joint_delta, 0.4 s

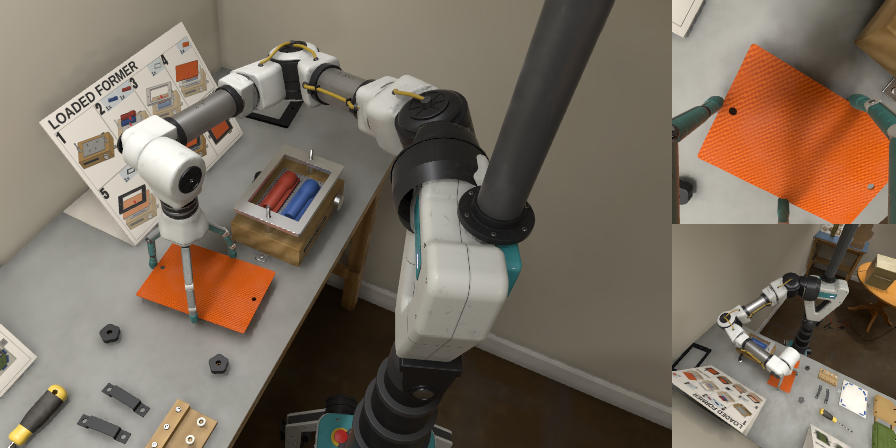R joints 66 52 -72 113 -106 93 74, 431 -165 31, 0 0 -100, -97 25 0, 165, tips 0 -86 201, 79 45 200, -79 45 200. Torso joints 348. Base. Camera 186 442 930, -2 -66 -75, -99 -7 9

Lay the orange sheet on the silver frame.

R557534566544589584704485t500504501i480496504m520497504
